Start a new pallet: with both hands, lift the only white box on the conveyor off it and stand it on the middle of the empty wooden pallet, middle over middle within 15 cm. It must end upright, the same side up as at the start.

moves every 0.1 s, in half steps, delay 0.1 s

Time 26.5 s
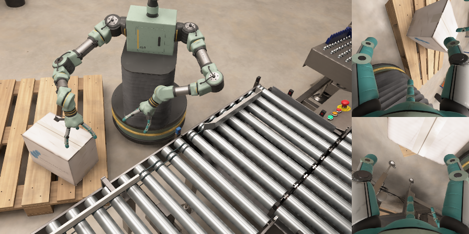C546 R406818511513598487563502577142t500418646i571541647m429541646e379763584 L471817546439578484435440454142t500582646i571459646m428459646e574749560

R612554505526522529500e609488426 L517472514502500500500
R595576517524524528500e608500438 L514474511
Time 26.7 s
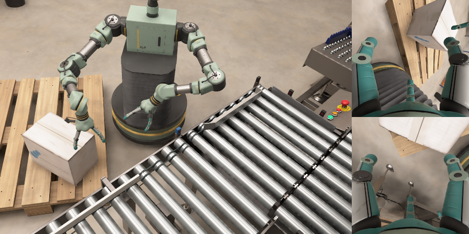C546 R419823511502600497569501572142t500418646i571541647m429541646e388761577 L473814547439578484435440454142t500582646i571459646m428459646e575747561

R576594525523524526500e607516452 L510476509
R558606532519524523500e602530468 L506478508
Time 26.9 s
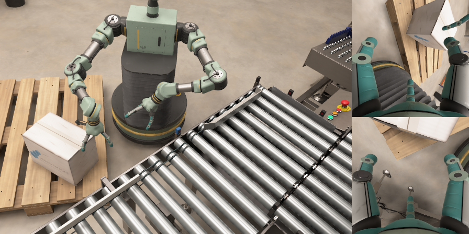C546 R425829513495600503573502568142t500418646i571541647m429541646e397762572 L474812548439578485435440454142t500582646i571459646m428459646e577746561

R542612534517522522500e602548482 L505480505
R527610535514518520500e592548494 L503484503
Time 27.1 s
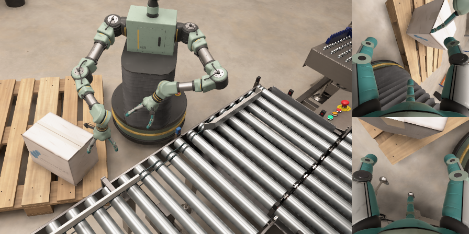C546 R430841516487598511579504561142t500418646i571541647m429541646e406766570 L474810548439578485435440454142t500582646i571459646m428459646e577744561

R513598534511514515500e578546499 L501488504
R500574527506510510500 L500492502
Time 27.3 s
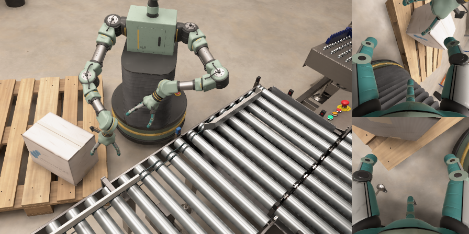C546 R432849519483597515581505558142t500418646i571541647m429541646e414770570 L475810548439578485435440454142t500582646i571459646m428459646e578744561

R494548519 L500494502
R493522511 L500496502
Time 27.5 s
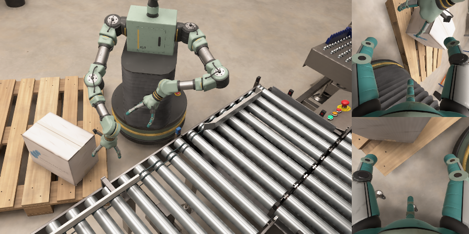C546 R432856521481596518583506556142t500418646i571541647m429541646e416773570 L475809549439578485435440454142t500582646i571459646m428459646e578743561

hold
R500498502
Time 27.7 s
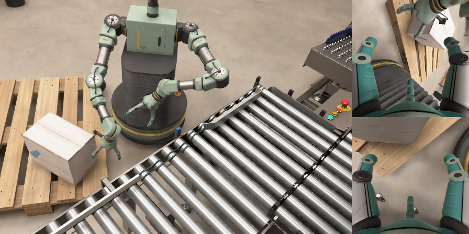C546 R431858522481596518583506555142t500418646i571541647m429541646e416773571 L475809549439578485435440454142t500582646i571459646m428459646e578743561

hold
hold
hold
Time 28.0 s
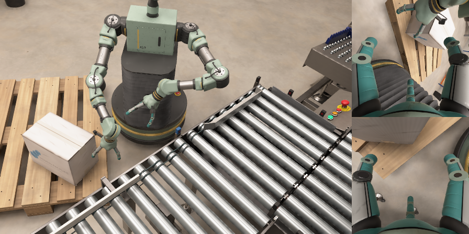C546 R431858522481596518583506555142t500418646i571541647m429541646e416773571 L475809549439578485435440454142t500582646i571459646m428459646e578743561

hold
R502496500 L502500502
R502496498
hold
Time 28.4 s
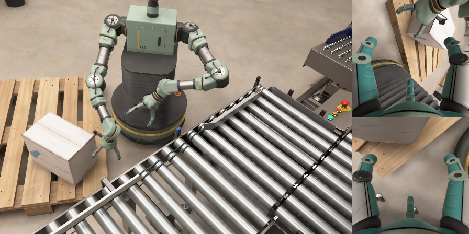C546 R431858521481596518583506556142t500418646i571541647m429541646e417773571 L475809549439578485435440454142t500582646i571459646m428459646e578743561

hold
hold
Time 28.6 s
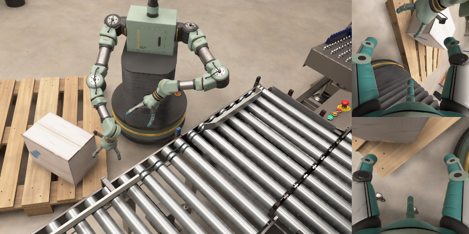C546 R431858521481596518583506555142t500418646i571541647m429541646e417773571 L475809549439578485435440454142t500582646i571459646m428459646e578743561

R489502487493500505500
R474508470486502509500
R460514452477502513500 L500498500
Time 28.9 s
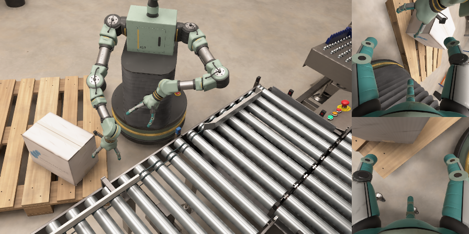C546 R430859519478597514583510555142t500418646i571541647m429541646e418773570 L475809549439578485435440454142t500582646i571459646m428459646e578743561

R450516441470502516500
R445516443463502518500e508506500
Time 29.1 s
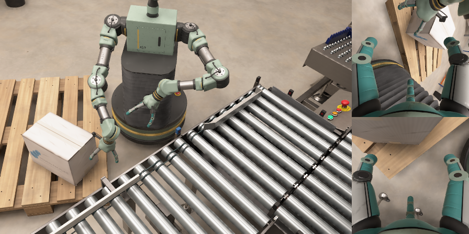C546 R427860515475597509583516554142t500418646i571541647m429541646e420774571 L475809549439578485435440454142t500582646i571459646m428459646e578743561

R448514447461502520500e500504502
R454510459461502520500e485502501
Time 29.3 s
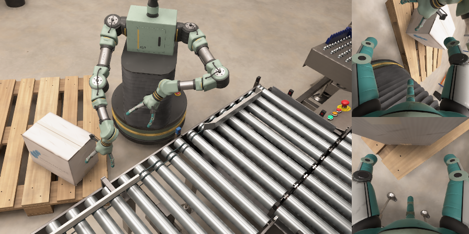C546 R420862508468595495582530549142t500418646i571541647m429541646e420774571 L475809549439578485435440454142t500582646i571459646m428459646e578743561

R462506469465502519500e483504504
R469502483470502516500e479502501
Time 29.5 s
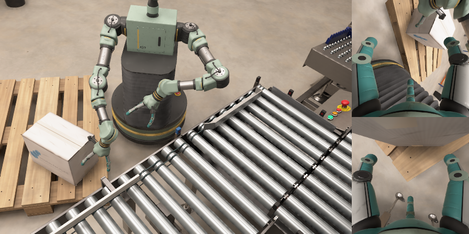C546 R416863504462591485580540545142t500418646i571541647m429541646e418774571 L475809549439578485435440454142t500582646i571459646m428459646e578743561

R481500492477502511500
R490498500486502507500
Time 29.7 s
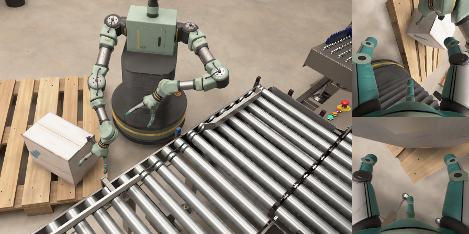C546 R414863502458588478578547541142t500418646i571541647m429541646e416774571 L475809549439578485435440454142t500582646i571459646m428459646e578743561

hold
L500498502
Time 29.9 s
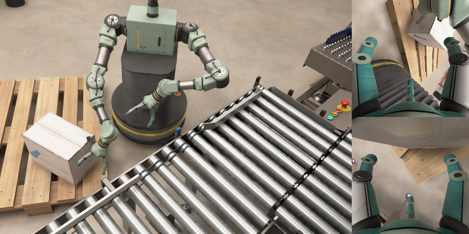C546 R413863502457587476578549539142t500418646i571541647m429541646e415774571 L475809549439578485435440454142t500582646i571459646m428459646e578743561

hold
hold
R490496508
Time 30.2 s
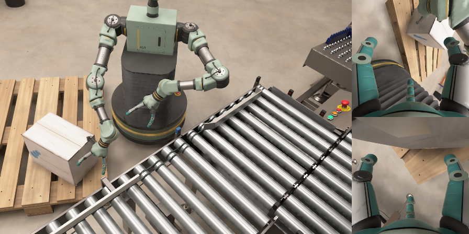C546 R413863502457587476578549539142t500418646i571541647m429541646e415774571 L475809549439578485435440454142t500582646i571459646m428459646e578743561

R480496514
R471496518e469486501
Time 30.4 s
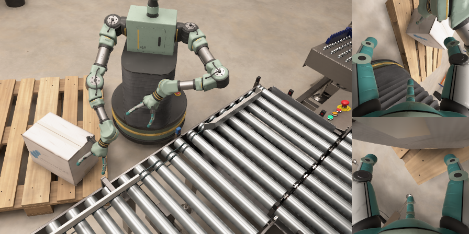C546 R411863504457587476578549539142t500418646i571541647m429541646e413774572 L475809549439578485435440454142t500582646i571459646m428459646e578743561

R469496520
R465496517500502500500
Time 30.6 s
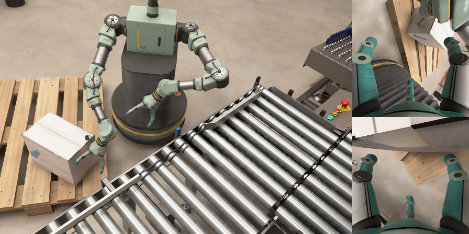C546 R409863505457587476578549539142t500418646i571541647m429541646e409772572 L475809549439578485435440454142t500582646i571459646m428459646e578744561

R460496514500504498500
R443496516500508498500
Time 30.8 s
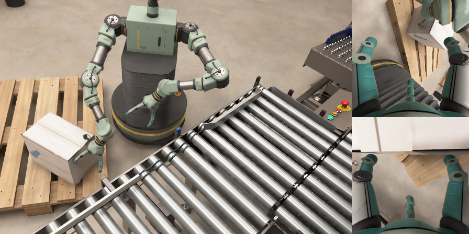C546 R406863506457587476578549539142t500419647i569543647m429541646e407771572 L475809549439578485435440454142t500582646i571459646m428459646e578743561

R428496521498512498500t500499500i502498500
R416496526498514500500i503497499
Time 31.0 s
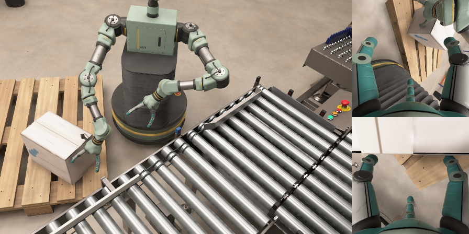C546 R402863507457587477579548537142t500420647i569543647m429541646e403771573 L475809549439578485435440454142t500582646i571459646m428459646e578743561

R409496529498516500500t500497499i504497499 L500498502
R407496532498516498500
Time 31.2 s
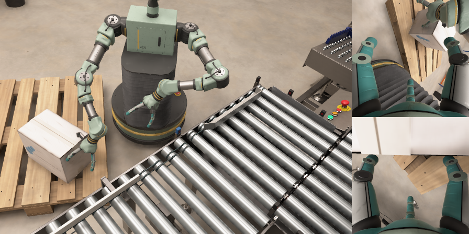C546 R392863510456587479581548532142t500420647i569541647m429541646e398770575 L475809549439578485435440454142t500582646i571459646m428459646e578743561

R404496534498516498500i505498499
R403498538500516498500t500497499
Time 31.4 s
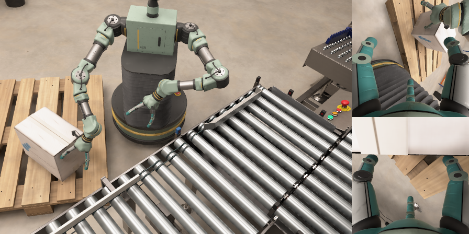C546 R384862512456588480583548528142t500419647i569541647m429541646e392770578 L475809549439578485435440454142t500582646i571459646m428459646e578744561

R405498540500518500500t500496499i505499499
R406498542498518498500
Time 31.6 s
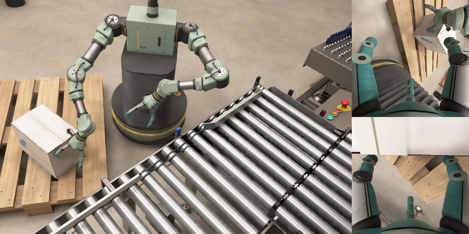C546 R378862515456588482584547525142t500419647i570541647m429541646e388769580 L475809549439578485435440454142t500582646i571459646m428459646e578744561

R408496545498516498500i505499498
R409496547498516498500
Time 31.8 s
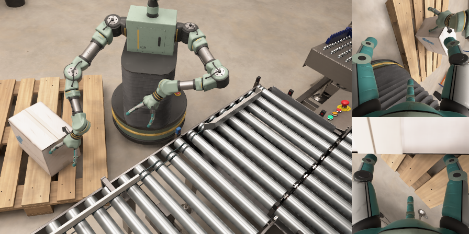C546 R370862518456588483586547521142t500417647i571541647m429541646e383769584 L475809549439578485435440454142t500582646i571459646m428459646e578744561

R411496548498516500500t500498499
R411496550498518500500
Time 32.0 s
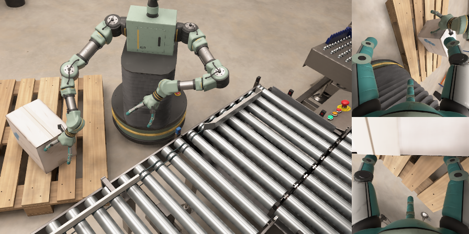C546 R363862522456588485587547517142t500418647i571541646m429541646e378768587 L475809549439578485435440454142t500582646i571459646m428459646e578744561

R412498552498516500500
R414498554498516500500
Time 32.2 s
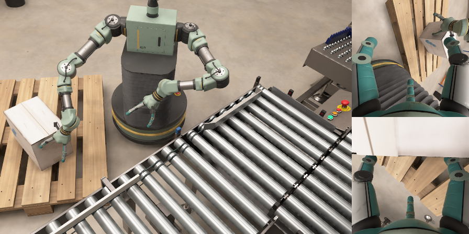C546 R356862526455588486588546513142t500418647i572541646m429541646e374768590 L475809549439578485435440454142t500582646i571459646m428459646e578744561

R413498556498516500500
R415496557498518498500i502499500
